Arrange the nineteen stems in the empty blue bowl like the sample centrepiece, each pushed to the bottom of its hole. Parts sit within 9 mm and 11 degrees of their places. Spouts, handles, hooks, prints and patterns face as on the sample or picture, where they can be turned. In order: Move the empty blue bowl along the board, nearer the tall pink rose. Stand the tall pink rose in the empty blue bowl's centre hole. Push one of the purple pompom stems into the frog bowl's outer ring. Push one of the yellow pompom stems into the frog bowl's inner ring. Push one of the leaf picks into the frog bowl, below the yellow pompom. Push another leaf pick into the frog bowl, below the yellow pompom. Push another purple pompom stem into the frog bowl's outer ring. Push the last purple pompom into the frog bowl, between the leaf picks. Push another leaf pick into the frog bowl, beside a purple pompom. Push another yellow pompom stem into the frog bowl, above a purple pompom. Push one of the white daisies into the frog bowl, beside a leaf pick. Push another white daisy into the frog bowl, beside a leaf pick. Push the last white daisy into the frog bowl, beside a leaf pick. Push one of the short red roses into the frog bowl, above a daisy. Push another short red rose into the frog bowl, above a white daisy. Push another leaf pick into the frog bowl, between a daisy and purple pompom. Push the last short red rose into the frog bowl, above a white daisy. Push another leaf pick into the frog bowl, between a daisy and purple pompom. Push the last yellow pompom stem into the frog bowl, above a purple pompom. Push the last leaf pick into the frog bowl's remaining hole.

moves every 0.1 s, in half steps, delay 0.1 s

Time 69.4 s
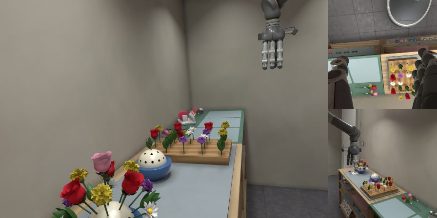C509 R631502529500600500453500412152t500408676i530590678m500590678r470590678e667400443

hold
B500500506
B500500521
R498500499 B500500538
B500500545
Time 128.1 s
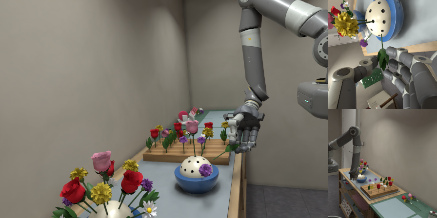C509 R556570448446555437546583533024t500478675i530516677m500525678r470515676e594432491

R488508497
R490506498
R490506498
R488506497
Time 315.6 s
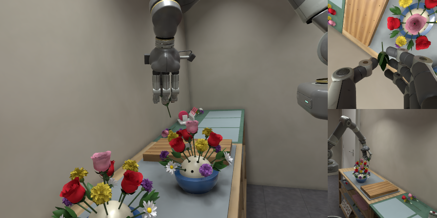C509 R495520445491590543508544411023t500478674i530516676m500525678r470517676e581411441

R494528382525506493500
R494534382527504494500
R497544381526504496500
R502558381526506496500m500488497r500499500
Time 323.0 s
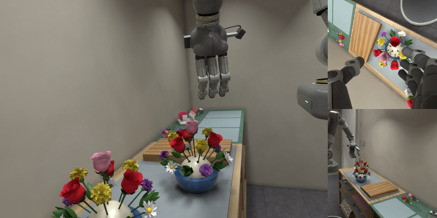C509 R531510426504588547504547412084t500445676i530553678m500553678r470553678e606399429

done
